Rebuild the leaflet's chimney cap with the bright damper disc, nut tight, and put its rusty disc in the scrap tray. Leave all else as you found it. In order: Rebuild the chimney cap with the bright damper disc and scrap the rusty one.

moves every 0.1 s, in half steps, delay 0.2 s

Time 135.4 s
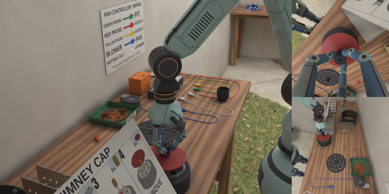C525 R511624419500600500403500526024t500480646i519501645m489518645e575502430

hold
R499498503498508501500t501519490i471508487m509468486
R499498503498534501500t501519491
R499498503500556500500t501519490i471507487
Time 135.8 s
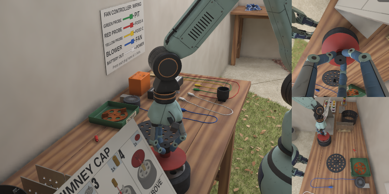C525 R511624419501600500405500530024t500480646i519502645m488517645e575502430

R499498503500544500500t501519490
Rt501519490
Rt501520490
Rt501520490i474505488
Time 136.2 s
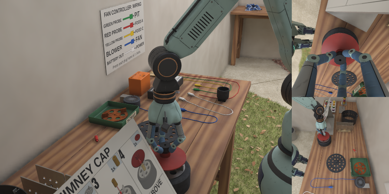C525 R511623419500600499416500555024t500479646i516505645m487517645e575502431

Rt501515493i481501492m511476490
Rt500505498i494500498m505493498
Rt500499500i501500500m499500500
R505500504t500497500i503502500m497501500
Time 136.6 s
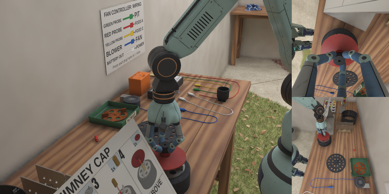C525 R510623419500600500417500556024t500479646i516505645m486518646e575502431

Rt500495500i503503500m495501500
Rt500494500i505507500m493500500
Ri506508501m491496501
Rt500498500i505508501m494495501
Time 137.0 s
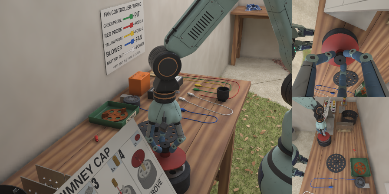C525 R511623420500600500417500556032t500475646i520507645m483519646e575502431

R500500500500492500500i502504501
R500500500502456499500i500501500
R500500500502416499500i499499500
R500500500500398500500
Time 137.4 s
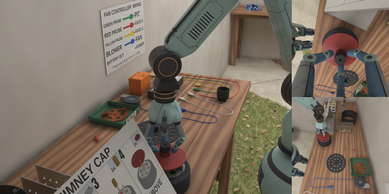C525 R511623420500600500414500551041t500472646i525515646m476515647e575502431

R500500500500394500500
R500500500500392500500
R500500500500394500500
R500500500500392500500
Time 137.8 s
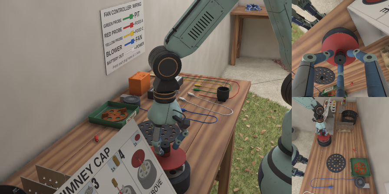C525 R511623420500600500403500478040t500472646i524514646m476515647e575502431

R500500500500394500500t500505500i497498500m504497500
R500500500500394500500
R500500500501402502500i496498500m504497500
R500500500501440502500t500505500i496498500m505497500
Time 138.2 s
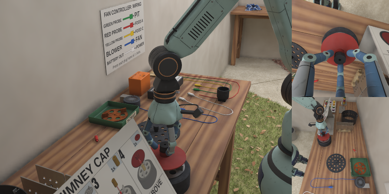C525 R511623420500600500449500414036t500474646i523513646m477513647e575502431

R500500500500484500500t500499500
R499500498500534500500t500499500i496498501m505497500
R499500498500574500500i499499500m500500499
R500500500500592500500t500510497i492496497m509494496
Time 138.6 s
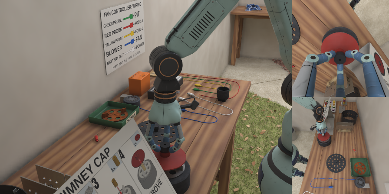C525 R511623420500600500479500402030t500476647i519511646m481511647e575502431

R501500502499586498500t500518493i484491491m517488490
R501500502499554498500t500521490i477488485m524484484
R502500499500522500500t500518492i478491488m520482487
Rt500519491i474492486m519479486
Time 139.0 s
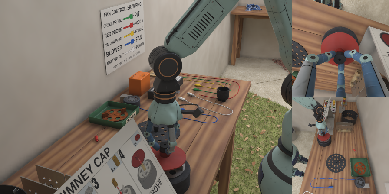C525 R511623420500600500427500432026t500478646i519508646m485514646e575502431

R502498499i474493486m517478486
R502498499500504500500
R502498499500530500500i473493486
R502498499500554500500
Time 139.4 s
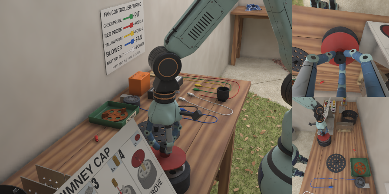C525 R511624420500600500424500435026t500478646i519507646m487515646e575502431

R503498498500544500500i473495485m516477486
Ri473496486m516475486
Ri474498487m515473485
hold
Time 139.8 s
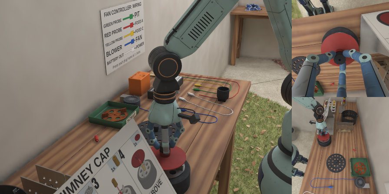C525 R511624420500600501409500458024t500479646i518505645m487516646e575502430

Rt500514494i481496491m515480489
Rt500505498i493500497m505493497
Rt500499500i501500500m499500500
Rt500497500i502502500m497501500
Rt500495500i504502500m495501500
Rt500491500i507507500m490501500
Rt500495500i506508500m489499500
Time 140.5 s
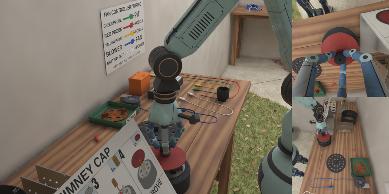C525 R511623420500600501409500459030t500476646i520506646m485518646e575502430

Ri504506501m492498500
R500498500t500495500i505505501m492500500
R500482500t500492500i507505501m492502500
R500464500
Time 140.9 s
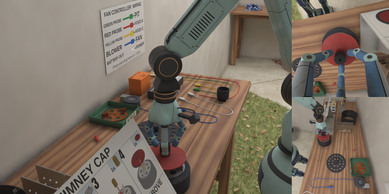C525 R511623420500600501409500459044t500470646i526514646m474517646e575502430

R500442500i504503500
R500424500
R500418500
R500420500
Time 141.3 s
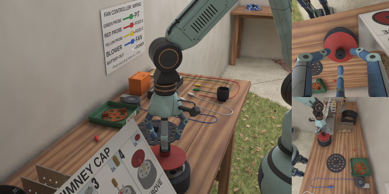C525 R511613420500600501409500459059t500462646i532518647m468519646e583499431

R500436500
R500454500
R497476499
hold
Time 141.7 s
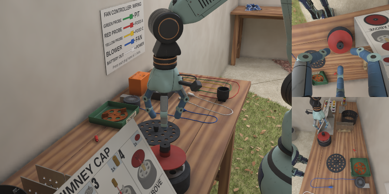C525 R511598420500600501409500459060t500462646i533519647m467519646e590497432

R500500500
hold
hold
hold
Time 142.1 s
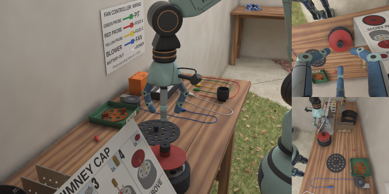C525 R511596420500600501409500459060t500462646i533519647m467519646e590497432

hold
hold
hold
hold
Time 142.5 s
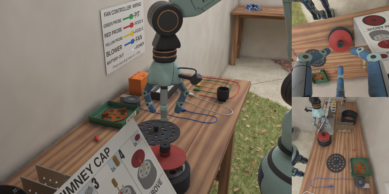C525 R511596420500600501409500459060t500462646i533519647m467519646e590497432

hold
hold
hold
hold
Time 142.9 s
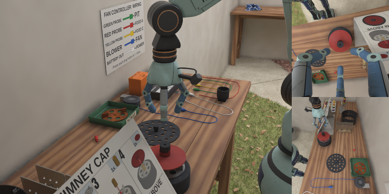C525 R511596420500600501409500459060t500462646i533519647m467519646e590497432

done
